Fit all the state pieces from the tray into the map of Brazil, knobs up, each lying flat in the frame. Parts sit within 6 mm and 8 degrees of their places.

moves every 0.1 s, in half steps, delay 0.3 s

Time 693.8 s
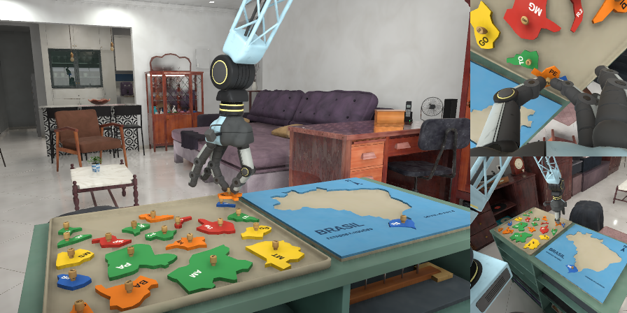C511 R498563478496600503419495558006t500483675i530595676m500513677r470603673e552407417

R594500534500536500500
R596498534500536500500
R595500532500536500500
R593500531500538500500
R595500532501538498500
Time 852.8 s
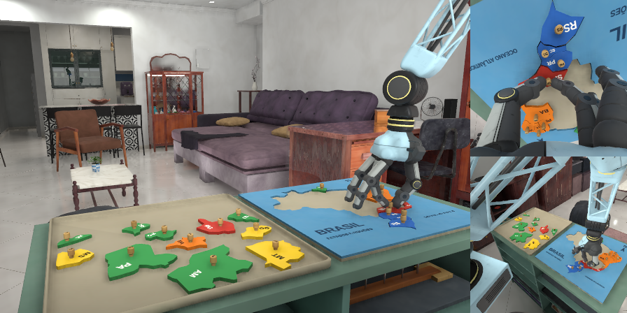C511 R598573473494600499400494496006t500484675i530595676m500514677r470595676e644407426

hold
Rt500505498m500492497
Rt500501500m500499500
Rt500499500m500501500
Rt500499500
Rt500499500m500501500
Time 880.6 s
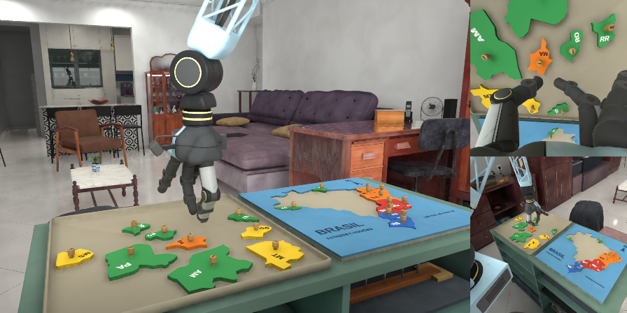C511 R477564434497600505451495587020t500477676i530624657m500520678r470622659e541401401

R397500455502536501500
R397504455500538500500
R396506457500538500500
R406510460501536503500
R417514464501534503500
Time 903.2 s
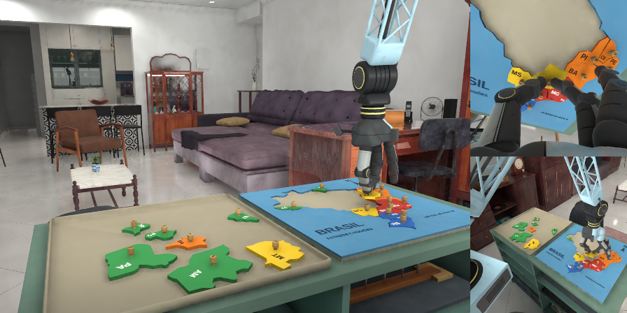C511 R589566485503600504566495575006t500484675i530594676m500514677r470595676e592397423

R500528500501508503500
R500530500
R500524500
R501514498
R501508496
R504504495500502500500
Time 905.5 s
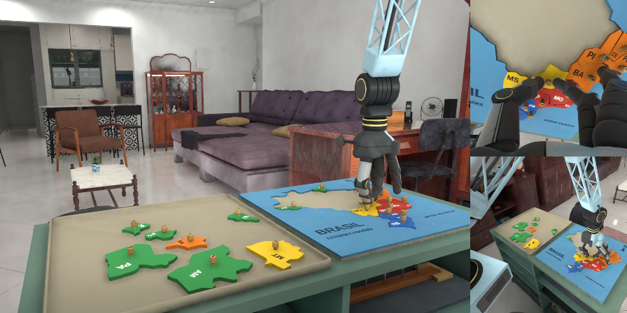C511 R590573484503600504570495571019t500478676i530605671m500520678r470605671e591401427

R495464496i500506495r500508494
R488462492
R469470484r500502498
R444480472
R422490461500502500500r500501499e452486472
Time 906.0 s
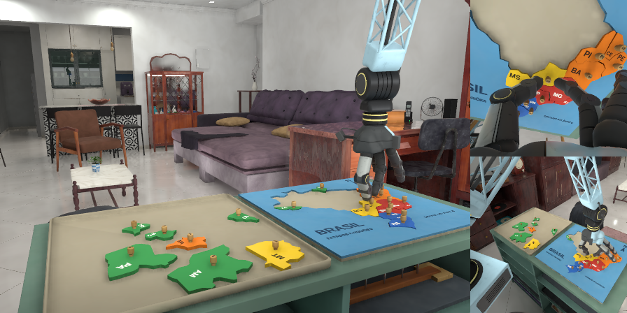C511 R589567484502600505570495571020t500477676i530623658m500521678r470624658e591397423

R411498456r500503497e443492474
R407500454r500503497e436494472
R404498453498502499500r500504496e434494469
R404500451e436496470
R406500452r500505496e437498468
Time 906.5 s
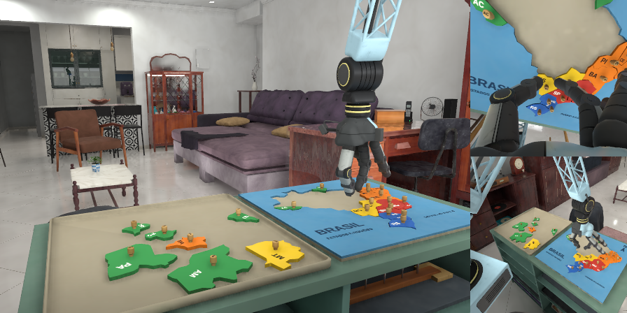C511 R574564476502600505571495570020t500477676i530624657m500521678r470621660e582394417

R406500452500500500500e437500466
R404500451e440500464
R404500453500502500500e442502465
R405500454e442504463
R405500454e443506461
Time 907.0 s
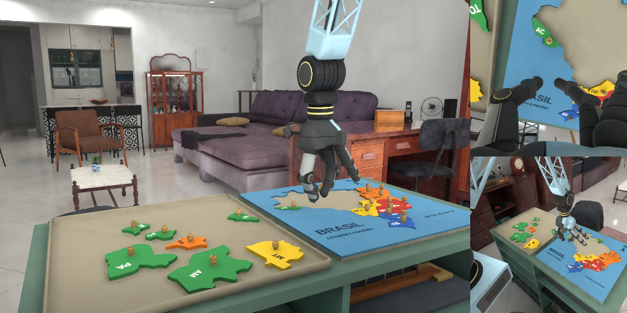C511 R545564462503600504572495569020t500477676i530624657m500521678r470624658e561393406

R406500452500500500500e445508460
R406500452e447508461
R404500451500502500500e447510461
R404500453
R406500452
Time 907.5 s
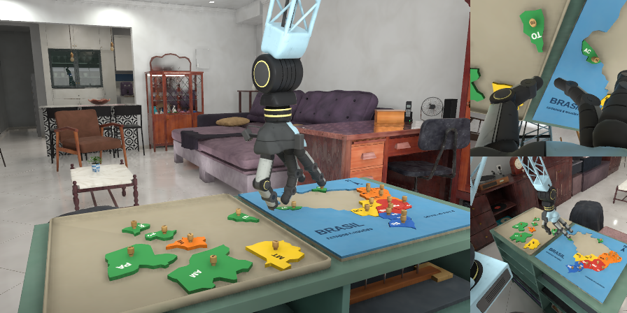C511 R520564449504600504573494569020t500477676i530624657m500521678r470625657e545394395

R406502452
R405506454500502500500
R411510456
R420512460
R437512468499500502500
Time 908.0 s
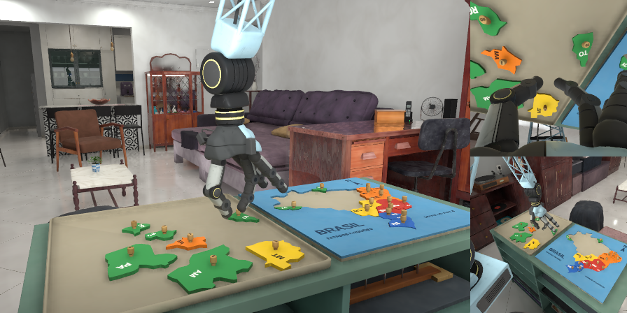C511 R494564437504600504573494568020t500477676i530624657m500521678r470625657e531399384

R458512479
R478508489
R490504497
hold
hold
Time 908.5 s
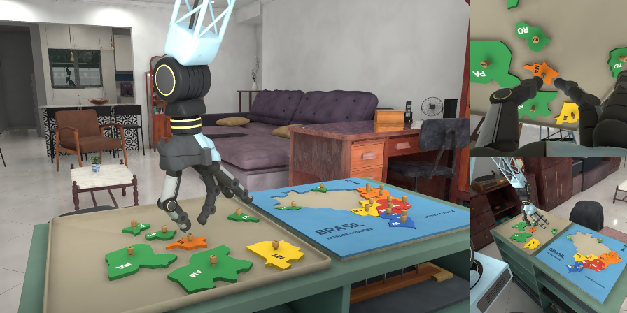C511 R478567428504600504574494567020t500477676i530624657m500521678r470625657e523403379

hold
R501510498
R501524498
R500528500
R500520500
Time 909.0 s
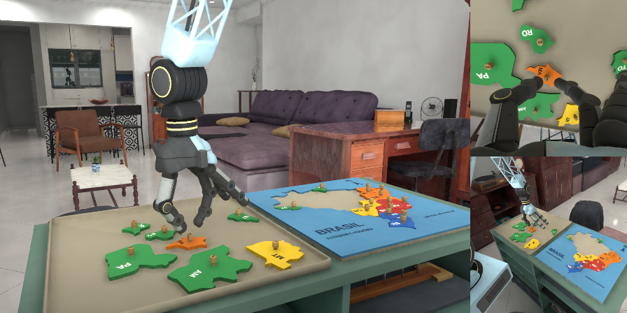C511 R476568428504600504574495567020t500477676i530624657m500521678r470625657e522404379

R500510500
hold
hold
hold
Rt500503500m500498500
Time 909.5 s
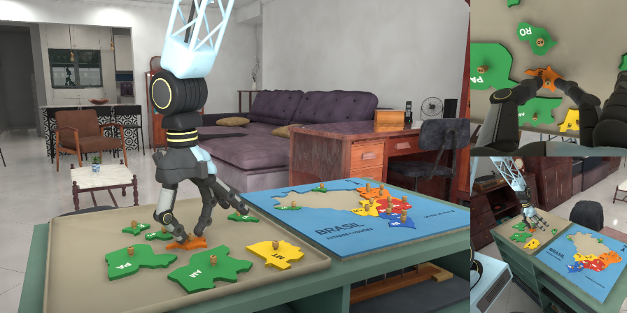C511 R476573428504600504574495567020t500477676i530624657m500521678r470625657e520407380

Rt500505500m500496500
hold
Rt500505500m500496500
Rt500505500m500496500
Rm500496500
Rt500501499m500498499r500499500
Rt500505498i500496503m500492497r500497503
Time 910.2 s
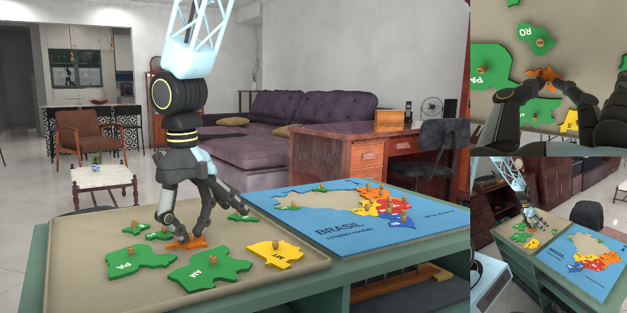C511 R476573428504600504574495567012t500482676i530624657m500517678r470625657e520407380

Rt500509496i500493506m500485494r500493506
Rt500510496i500492506m500484493r500493506
R502492501t500511496i500492506m500484494r500492506
R502476501i500492506r500492506
R505462504500498500500i500492505r500492506
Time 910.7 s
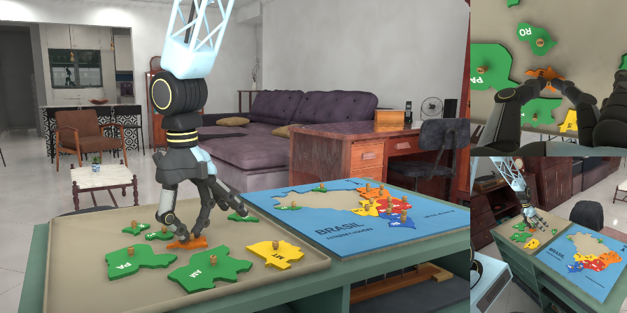C511 R476573428504600504574495567006t500484675i530618662m500514677r470619662e520407380

R510456507500492500500i500492505m500484493r500492505
R527460521500484500500i500492505r500492505
R549472538500476500500i500492505r500492505
R569484555500472500500i500492505r500492505e553478550
R578494564498472499500i500492504
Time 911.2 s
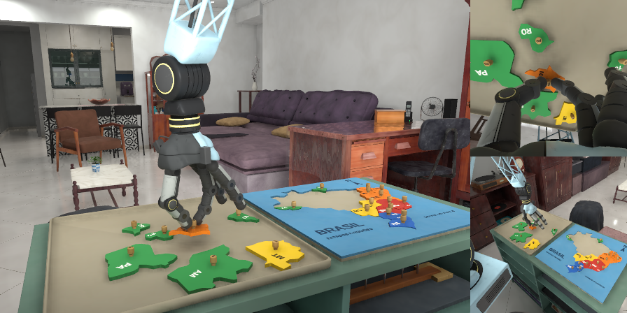C511 R479564430503600504570494572006t500485675i530606670m500514678r470607670e525401379

R584498566498472499500
R584500566500472500500
R584500566500472500500i500497501
R584500566500472500500
R586500567500472500500
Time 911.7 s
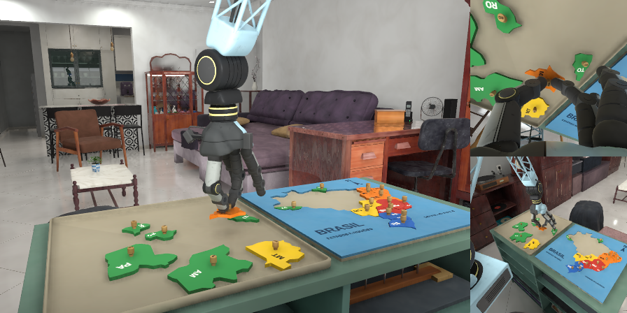C511 R497562444503600504551495586006t500485675i530597675m500514677r470600675e537397391

R584498566500472500500
R586498567500470500500
R584500568500470500500e576502553
R584500568500472500500e577506549
R584500566500472500500e576506545
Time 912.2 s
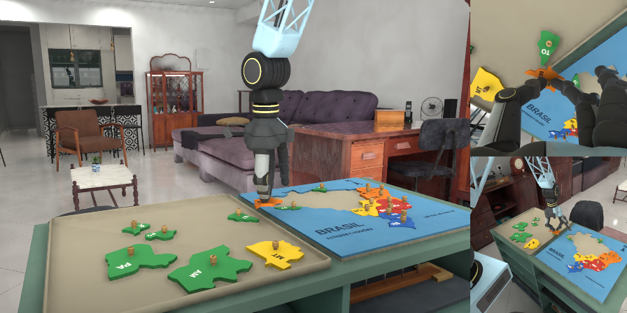C511 R520562462501600505526495596006t500485675i530594676m500514677r470600675e554396405

R584500566500472500500e577508543
R586500567502472501500e577510541
R586500567502472501500
R584498566500472500500
R584500566500472500500
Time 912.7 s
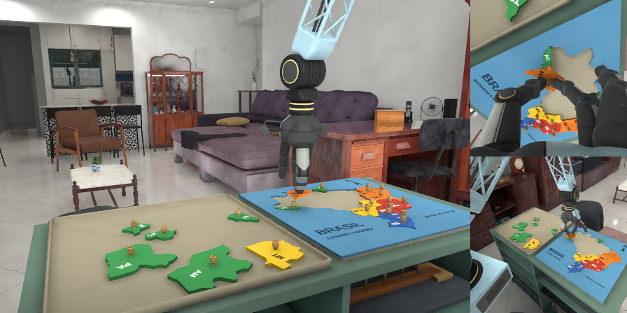C511 R545562482499600505496495600006t500485675i530594676m500514677r470600675e578398421

R584500566500472500500
R584502566500472500500
R582506565500472500500
R581510563502472501500
R573512554502472501500
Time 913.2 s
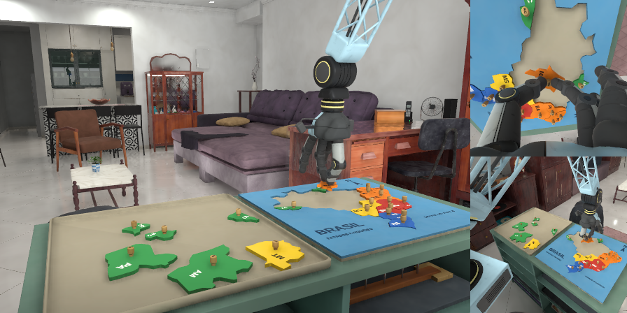C511 R568562500498600505469495595006t500485675i530594676m500514677r470600675e599403430

R556512543500476500500
R537512530501480498500e541526517
R519508519502488501500e526516510
R508504507502494501500e509506505
hold
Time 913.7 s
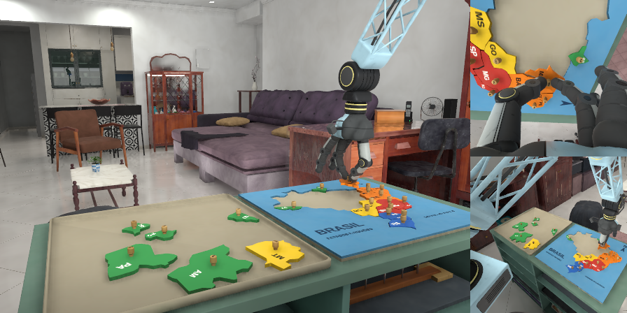C511 R584565512497600504449495586006t500485675i530594676m500514677r470600675e613410435

hold
hold
R501514498
R499528496
R499532497498498499500
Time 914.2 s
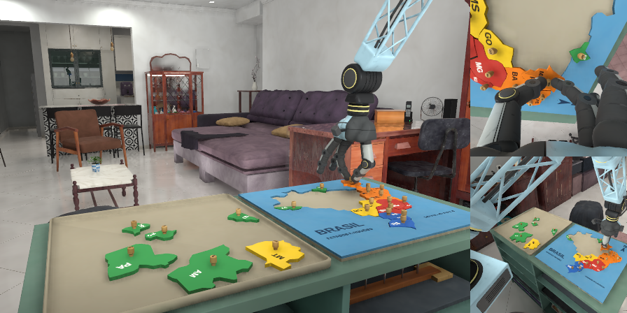C511 R586566514496600505445494584006t500485675i530594676m500514677r470600675e616412437

R500524500
R504514501
R506506500
R508504502
R508504502500498500500
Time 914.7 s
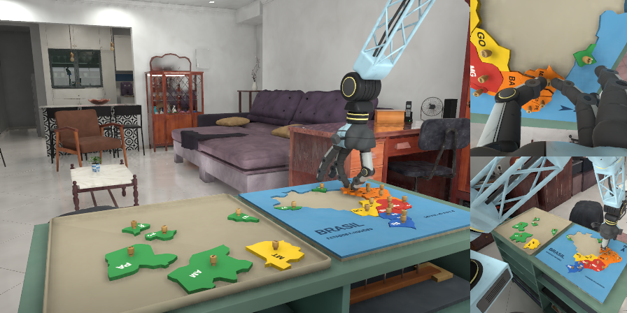C511 R586572514497600504445495583006t500485675i530594676m500514677r470600675e616416440

R506502502
hold
hold
hold
Rt500508497m500488495
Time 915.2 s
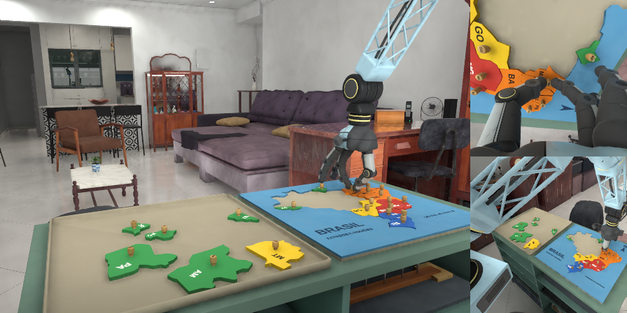C511 R587573514497600504444495583006t500485675i530594676m500514677r470600675e617417440

Rt500503499m500496499
Rt500499500m500501500
hold
Rt500499500
Rt500499500m500501500
Rt500497500m500503500
Rt500494500i500510495m500505500r500508495
Ri500517491r500514491
Ri500517491r500515490
R500498500t500497500i500516489r500515489
R500484500t500497500i500514489r500512490
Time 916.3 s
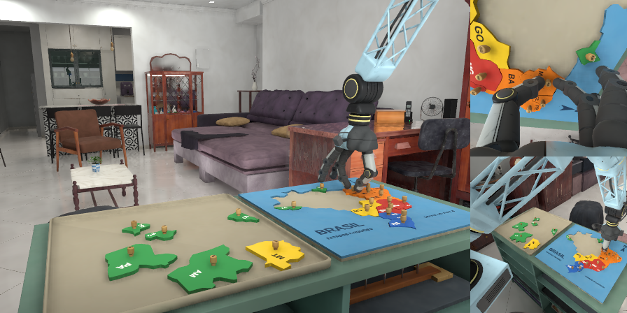C511 R587573514497600504444495583018t500479676i530602672m500520678r470606671e617417440

R498470499t500499500i500511491r500509493
R493462496500508500500r500506496
R482464490500518500500t500501500i500504497
R459472477500526500500
R438484464500532500500
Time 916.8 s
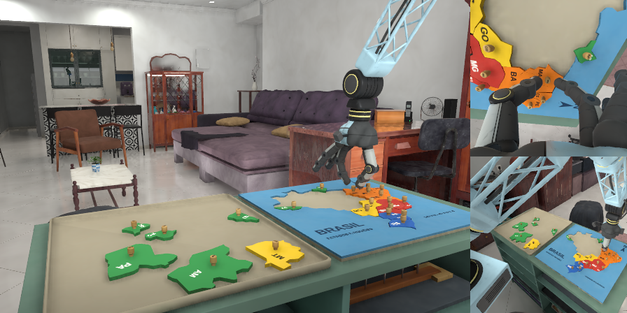C511 R587569514497600504444495583022t500476676i530622659m500521678r470623658e617415439

R420494454500536500500r500501499
R414498452501536498500
R411498449500536500500
R411500449500536500500e424484476
R413500450500534500500r500502498
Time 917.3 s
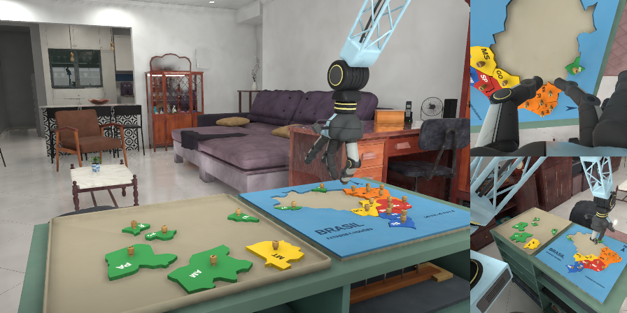C511 R572564506498600505470494595021t500477676i530625657m500521678r470623658e604407433

R411500449498534499500
R411498449500534500500
R411500449500536500500
R413500450500536500500
R413500450500534500500
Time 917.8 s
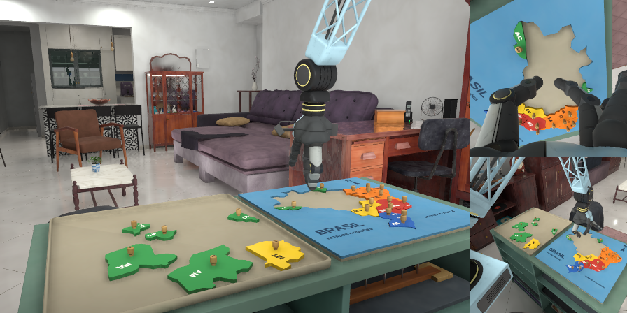C511 R546564491500600505506495600021t500477676i530625657m500521678r470623659e578402425

R413500450500534500500
R411500449500534500500
R411504449498536499500
R413508450500536500500e432512464
R421512457500534500500
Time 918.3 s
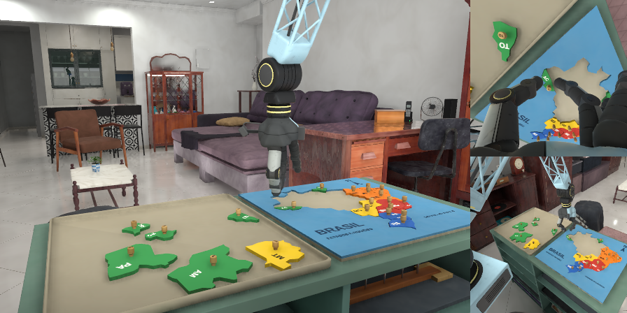C511 R525564479501600505535495593021t500477676i530625657m500521678r470623659e561402416

R434512463500532500500
R452514472500526500500
R468510482500520500500
R486506491
hold
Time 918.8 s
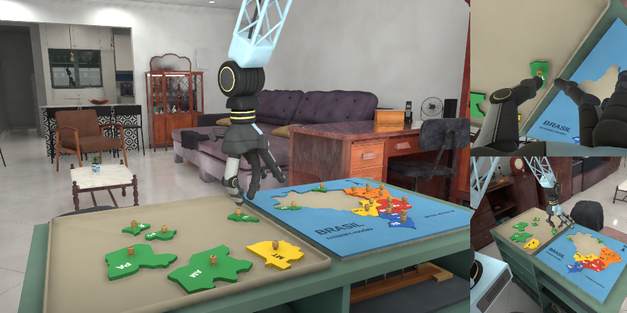C511 R503567466503600504565495576021t500477676i530625657m500521678r470623659e541405405

R500500500500500500500
hold
hold
R500512500
R500524500
R500526500
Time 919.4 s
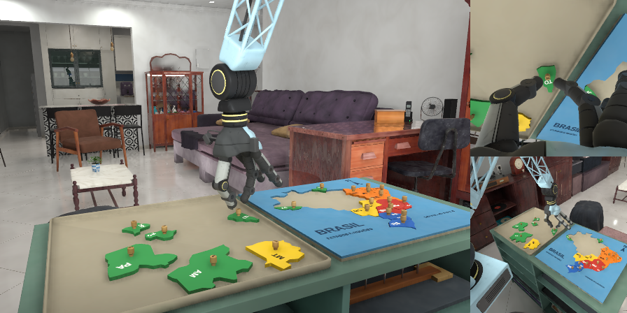C511 R502568466504600504568494573021t500477676i530625657m500521678r470623659e539406404

R500520500
R500510500
R500504500
hold
hold
